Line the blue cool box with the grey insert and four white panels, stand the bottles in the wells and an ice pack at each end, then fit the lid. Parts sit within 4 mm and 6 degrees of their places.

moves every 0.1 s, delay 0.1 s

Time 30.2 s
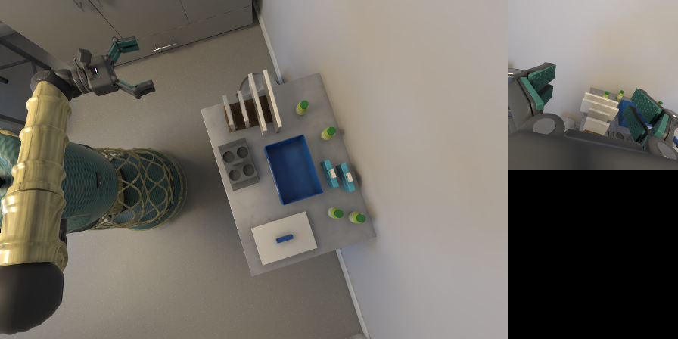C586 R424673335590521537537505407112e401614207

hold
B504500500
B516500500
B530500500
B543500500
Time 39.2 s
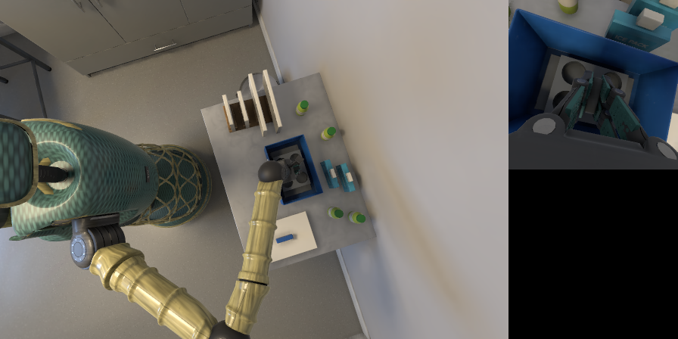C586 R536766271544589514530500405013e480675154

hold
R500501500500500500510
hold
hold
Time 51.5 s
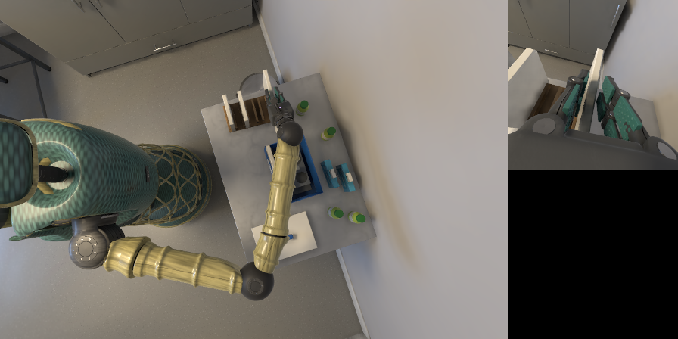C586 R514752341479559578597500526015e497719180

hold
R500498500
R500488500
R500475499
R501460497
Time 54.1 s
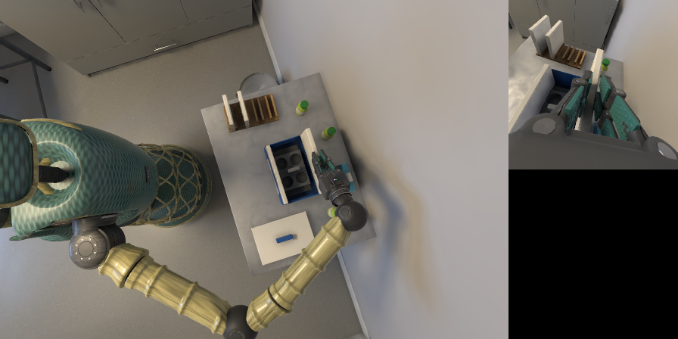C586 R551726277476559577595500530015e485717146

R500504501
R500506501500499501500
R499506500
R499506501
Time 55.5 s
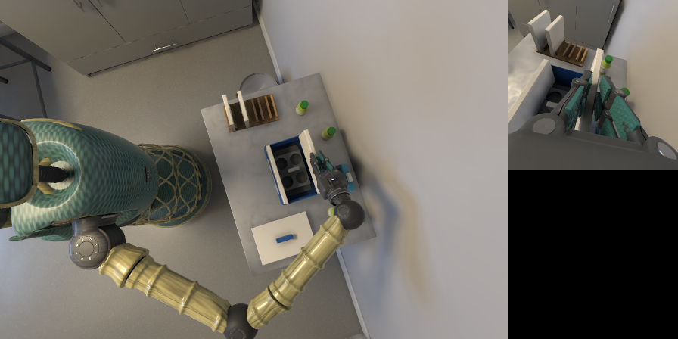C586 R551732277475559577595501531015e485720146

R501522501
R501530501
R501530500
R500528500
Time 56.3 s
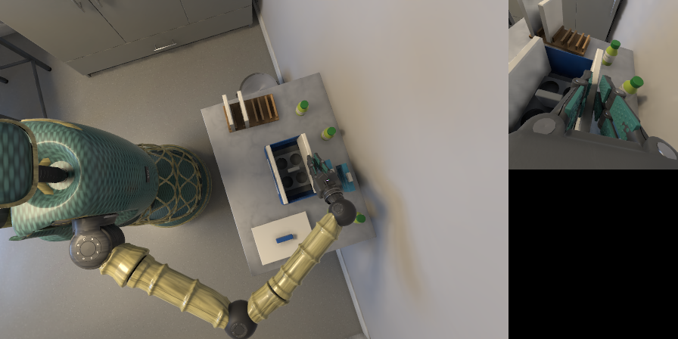C586 R552751277474558577595501531015e485729146

R500509500
R500505501
hold
R500502500
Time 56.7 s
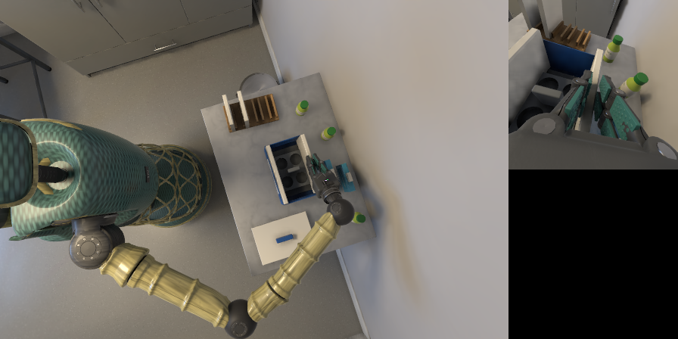C586 R551754277475559577595501531015e485730146

hold
R500500500
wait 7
R500500500500500500511
hold
hold
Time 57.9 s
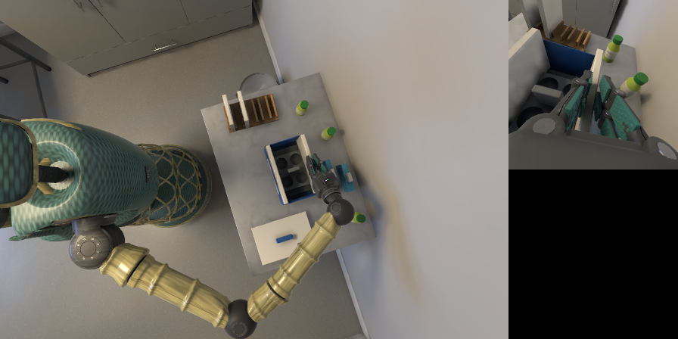C586 R552754277475559577595501531023e485730146

hold
hold
R499492501
R499480502
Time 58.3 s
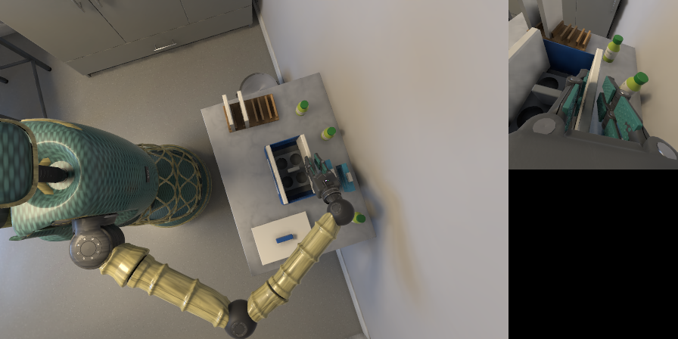C586 R552754277475559577595501531026e484730146

R487473511
R468476526499501499510
R454483537
R448488542500501500500
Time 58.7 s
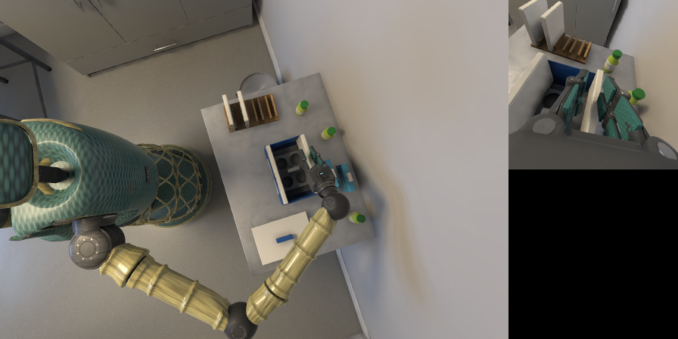C586 R543744284476560577595500530031e485725146

R447493543500501500500
R447495542500501500500
R447496542500501500500
R446496543500501500500
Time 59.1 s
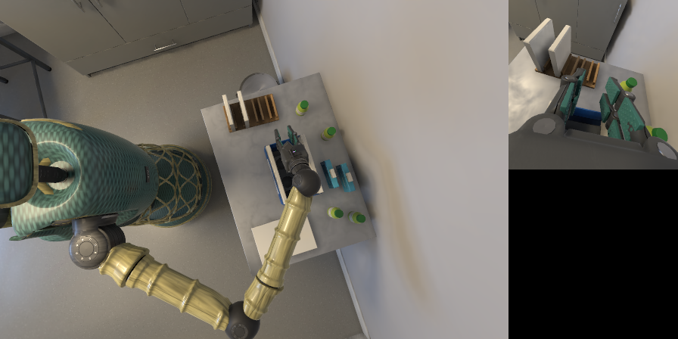C586 R521741302478560577596500528036e486720148

R446497543500501500500
R446499543499501500500
R450502539
R457504534500501500500
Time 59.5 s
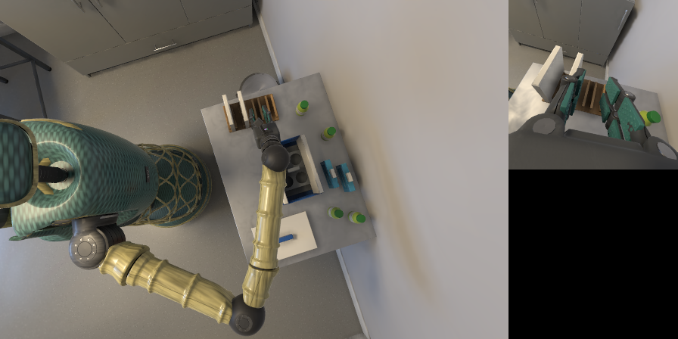C586 R498740321479561577596500526036e490713157

R468507525
R480509516
R490508508
hold
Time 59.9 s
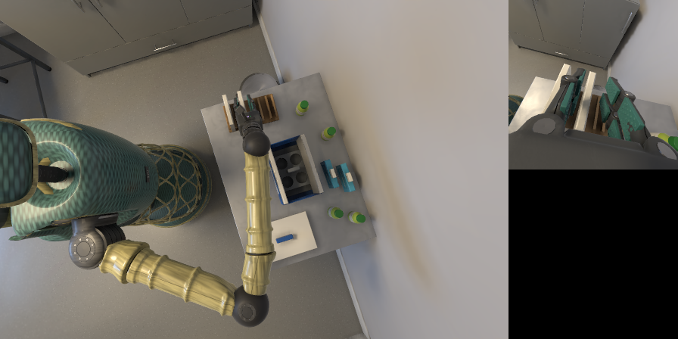C586 R486744331480561577597500526036e493707167

hold
R500502501
R499510504
R498517506
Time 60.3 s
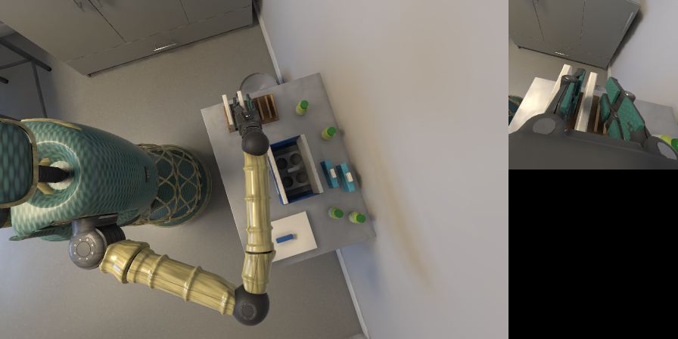C586 R486744331480561577597500526036e493708167

R498518506
R499515505500500499492
R500509503
R500504502500501500464
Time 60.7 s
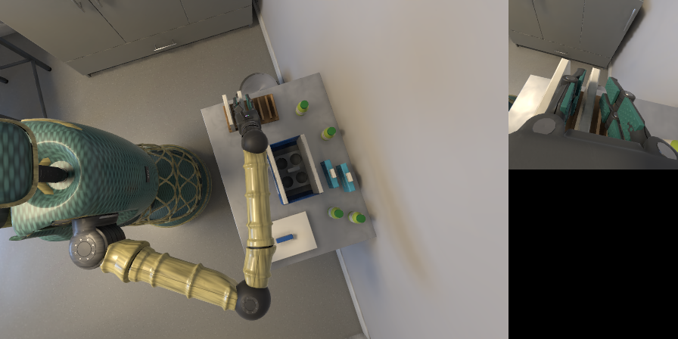C586 R485751333480561577597499526030e494710169

hold
R499500500
hold
R500498500
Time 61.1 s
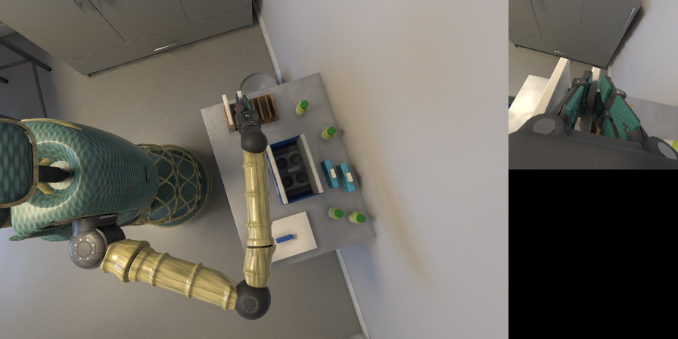C586 R485752334480561577597500525015e494710170

R500487500
R501474500
R504459496499504500500
R510449492500511500500
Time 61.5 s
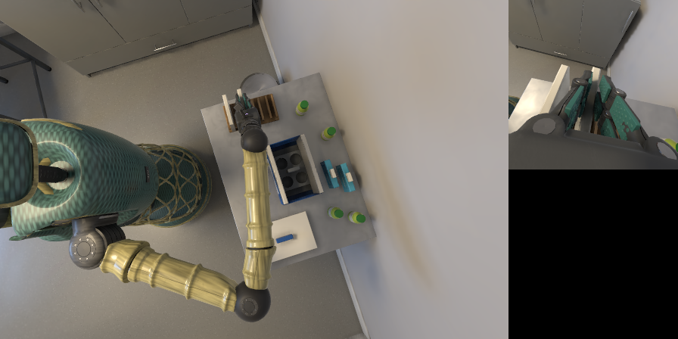C586 R485745333481561577597500524015e494708169

R518452485500519500500
R524462480500525500500e478441480
R526473479500527500500
R527481479499527500500
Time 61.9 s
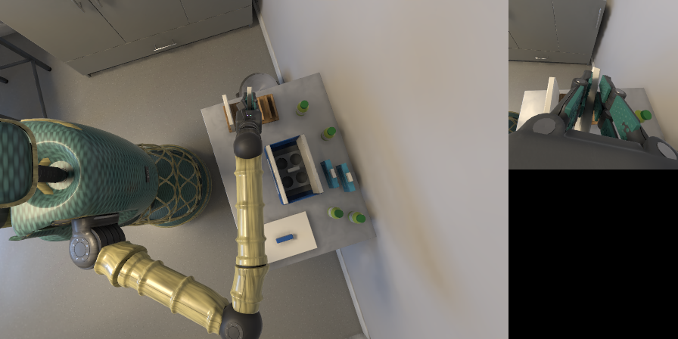C586 R494726326504561579600500495015e487686162

R527487478499528500500
R527490477499529499500e486475494
R531492475500532499500
R534494473500535500500
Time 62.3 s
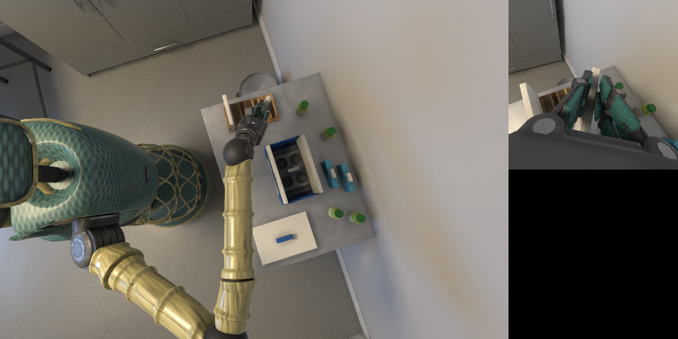C586 R505720317536561571589500455015e479669157

R536494471500537500500
R535495471499537499500
R531498474499534499500
R527501477499529499500
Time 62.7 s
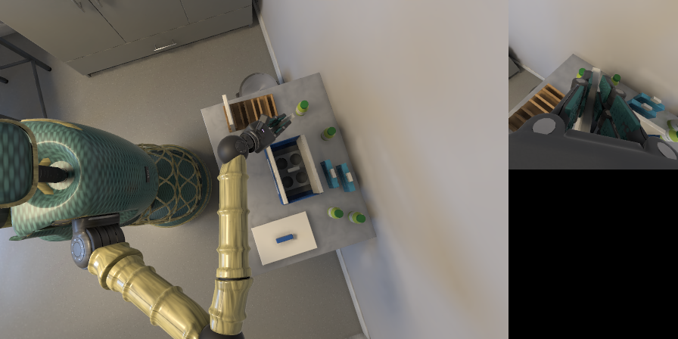C586 R522718303569560541550501414015e477662161

R519506484499521500500e505497517
R512509490499514500500
R506508495499507500500
hold
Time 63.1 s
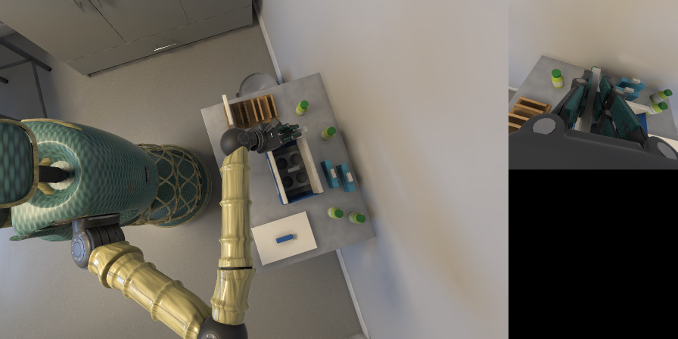C586 R528720298576560525530501405015e479662165

hold
hold
hold
R500502500
R500504500
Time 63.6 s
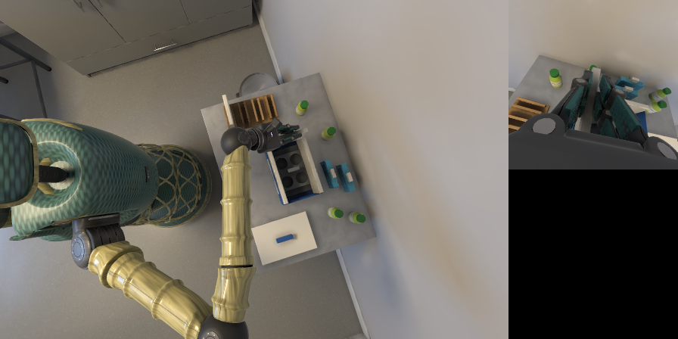C586 R528721297576561524530500405015e479662166

R500506500
R500506500
R499506500
R499505500
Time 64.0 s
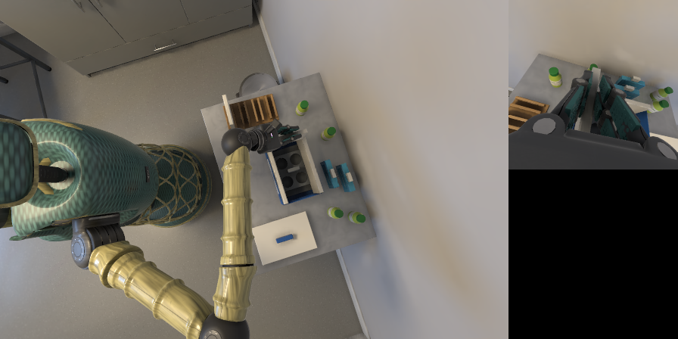C586 R528723297576561524530500405015e480663166

R500505500
R500505500
R500504501
hold
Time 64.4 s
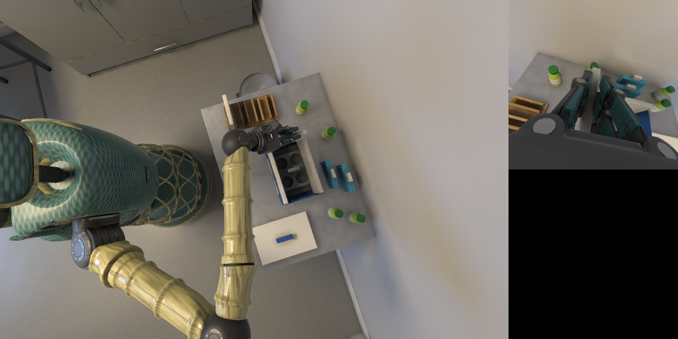C586 R528725297576561524530500405015e480664167

hold
hold
R499509499
R499520499
R500528501
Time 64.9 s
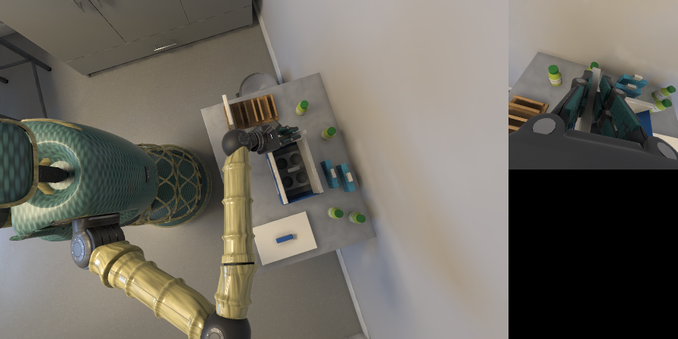C586 R528727297576561524530500405015e481665167

R500531502
R499532502
R499531501
R500528501
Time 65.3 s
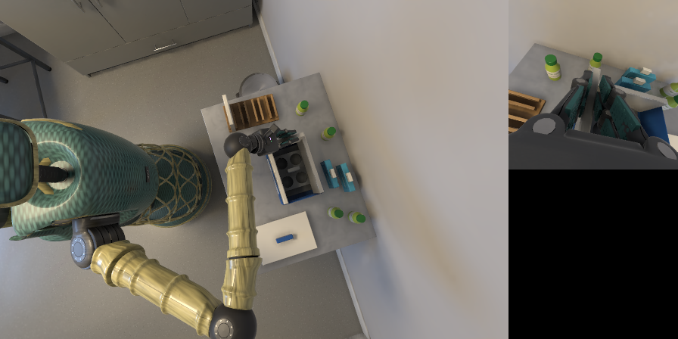C586 R528741298576561524530500405015e485673169

R500525501
R499518500
R499513500
R500511500
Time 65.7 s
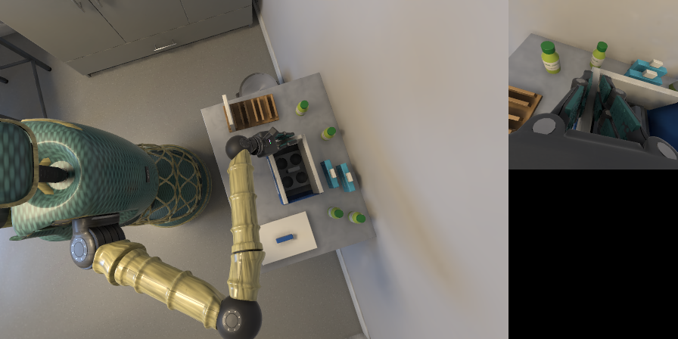C586 R528750298576561524530500405015e487676171

R500510500
R500506500
hold
hold
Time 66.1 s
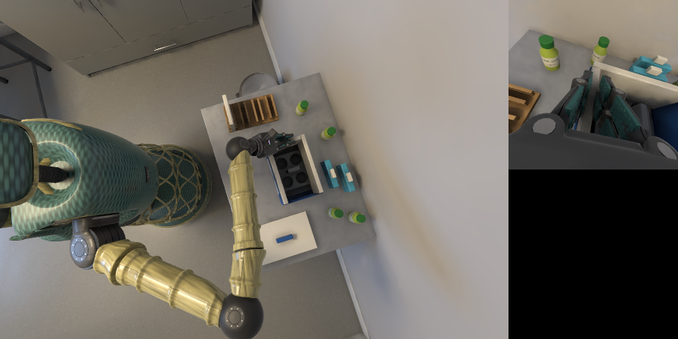C586 R528754298576560524530500405015e488679171

R500500500500500500500
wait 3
R500500501500500500511
hold
hold
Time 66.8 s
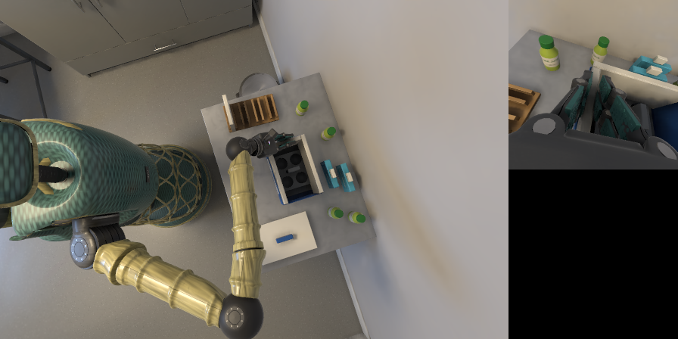C586 R528754298576560524530500405016e488679171

hold
R500495500
R500485500
R494476503499495501510
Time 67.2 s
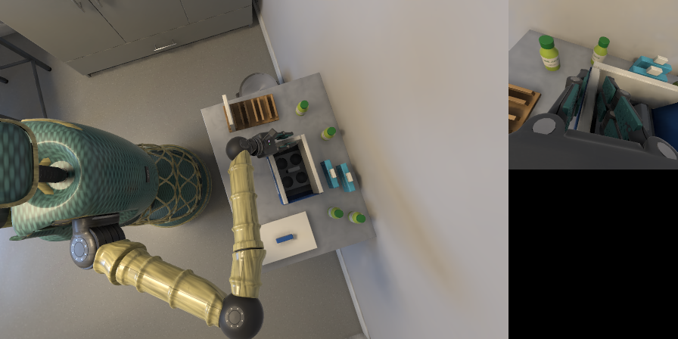C586 R528752298576560524530500405026e487677171

R479473511498484502500
R465478518497474505500
R457486523495467508500
R454494524493464509500
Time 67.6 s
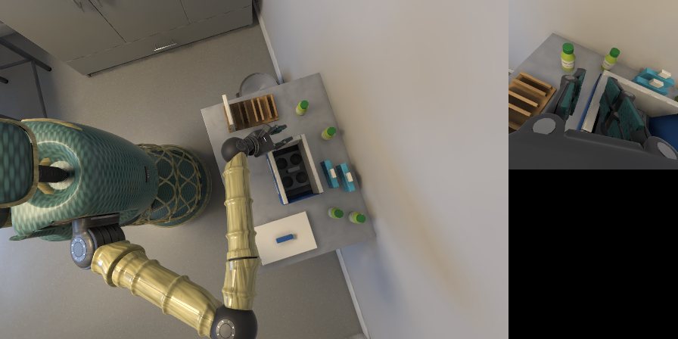C586 R518743303564565540554499416036e482670164

R452496525493463508500e492486495
R452496525496463505500
R452496525501462502500
R454497524505463500500
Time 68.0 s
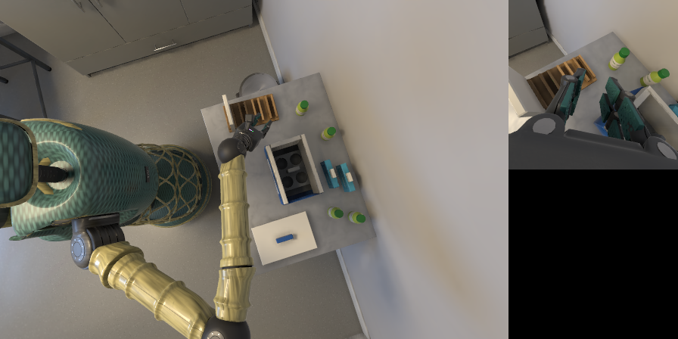C586 R498741314531573560589499455036e480666163

R458497521508467499500
R461497520510469499500e514539494
R464500518509471500500e519553497
R467504516507474501500
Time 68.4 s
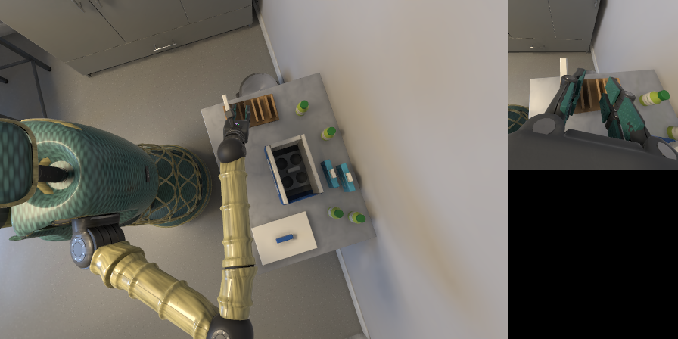C586 R482739322504567574600499496036e483673162

R475509513504481502500
R485512508502488501500
R493510503
R497504501
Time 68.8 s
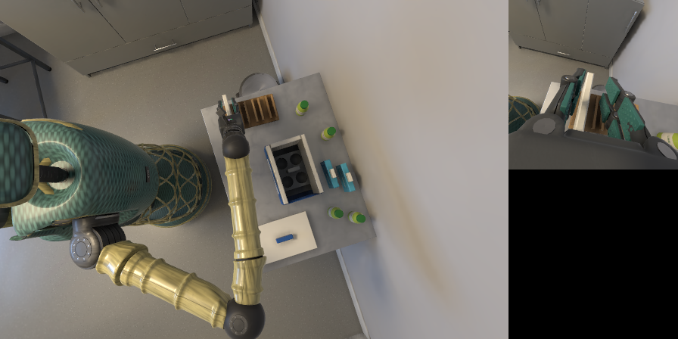C586 R472743327481562576597499525036e490693164

hold
hold
R499510503
R498518506
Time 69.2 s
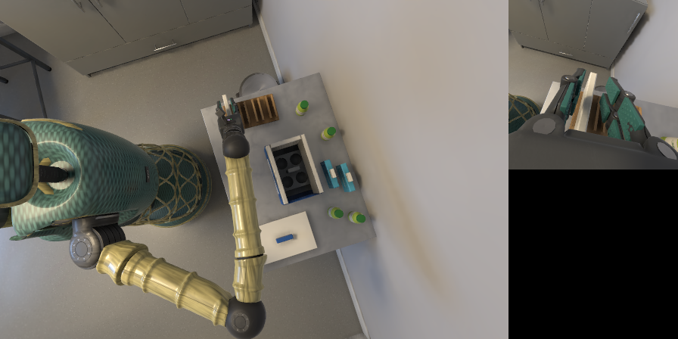C586 R471743327481562576597499525036e490693165

R498520507
R498516505500500501492
R499509503
R500504501500500500468
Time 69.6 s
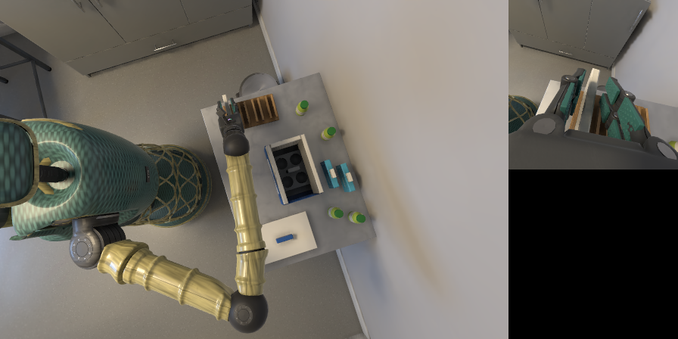C586 R470751330480562576597500525028e492697168

hold
hold
hold
R500498500
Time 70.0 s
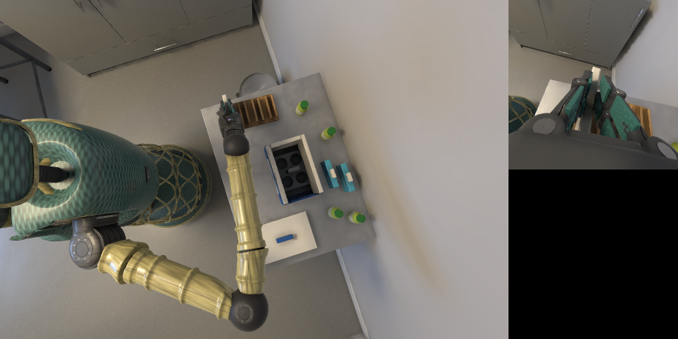C586 R470752330480561576597500525015e492697168

R500487500
R500473500
R503458497500502500500
R508448491500505500500
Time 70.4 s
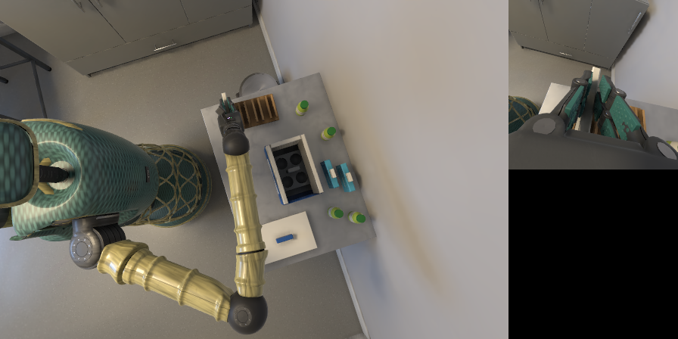C586 R471741329481562576597500524015e490692166

R518448480500510500500
R527455469500516500500
R535466461500521500500
R540477455500524500500
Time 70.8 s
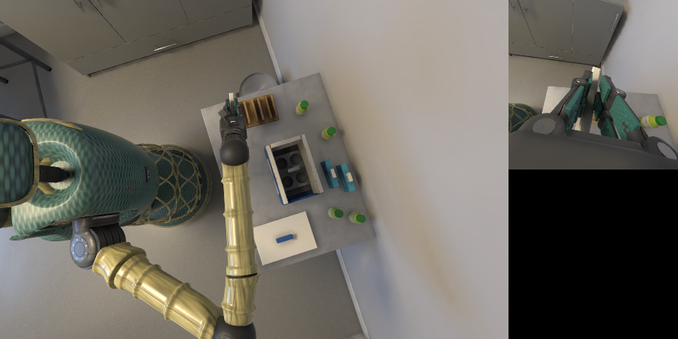C586 R482722317498561579600500502015e480676152

R543487453500525500500
R545493451499526500500
R546496450499527499500
R545497450499527499500e474490472
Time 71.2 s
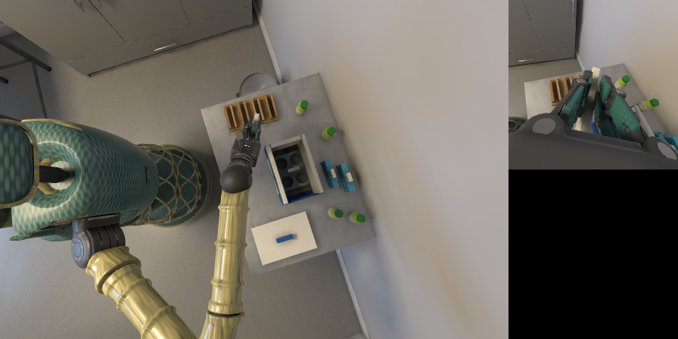C586 R501718296527561574594501465015e465666136

R544498451499527500500e480498475
R545498450499528500500e483501479
R545498450499528499500
R545498450499527499500
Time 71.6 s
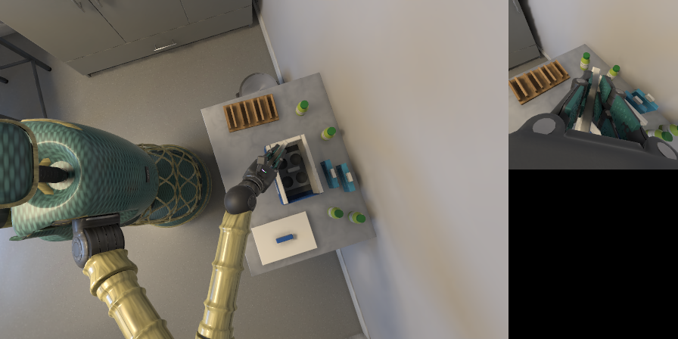C586 R517717277551561561576501436015e458666128

R545499450499527500500
R544502451499527500500
R539504457499524499500
R532506464499520499500e502505499
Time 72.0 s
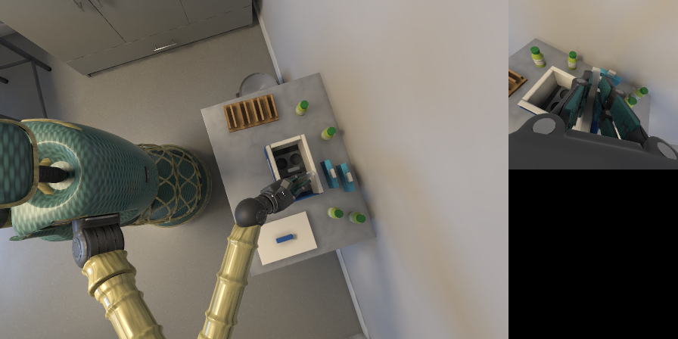C586 R536717255570561537547501412015e454667123

R522508475499514500500
R513510486499509500500
R506507495
hold
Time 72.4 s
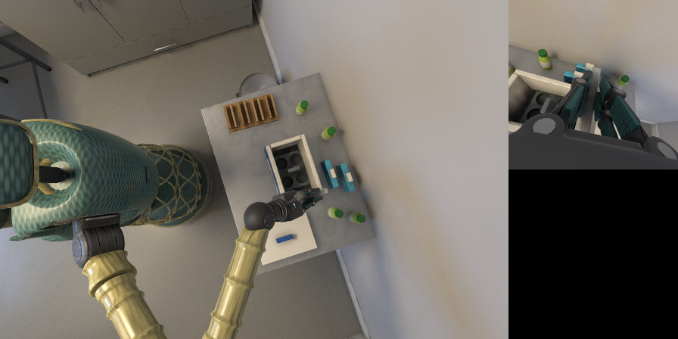C586 R544720246575561524530500405015e455669122

hold
hold
R500501500
R499503500
R499505500
